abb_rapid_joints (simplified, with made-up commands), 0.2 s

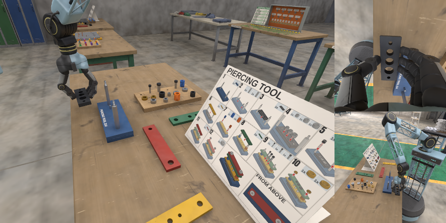R joints 48 67 52 127 85 -48 -51, 549 -27 92, 2 -3 -100, 58 -81 4, 45, tips 0 -36 175, 30 31 177, 0 31 178, -30 31 178. Torso joints 735. Base. Camera -144 -483 471, 84 9 -54, 12 -99 1
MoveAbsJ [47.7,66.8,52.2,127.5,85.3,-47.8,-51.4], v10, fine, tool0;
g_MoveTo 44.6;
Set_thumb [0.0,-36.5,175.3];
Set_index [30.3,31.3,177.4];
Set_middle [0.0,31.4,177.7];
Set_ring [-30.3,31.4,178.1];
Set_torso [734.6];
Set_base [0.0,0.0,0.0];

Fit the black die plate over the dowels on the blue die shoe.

MoveAbsJ [52.7,62.2,53.4,132.2,87.3,-46.8,-52.8], v300, fine, tool0;
g_MoveTo 29.9;
Set_thumb [0.0,-18.0,170.5];
Set_index [30.3,22.5,175.3];
Set_middle [0.0,22.6,175.5];
Set_ring [-30.3,20.7,175.4];
Set_base [0.1,0.0,0.0];
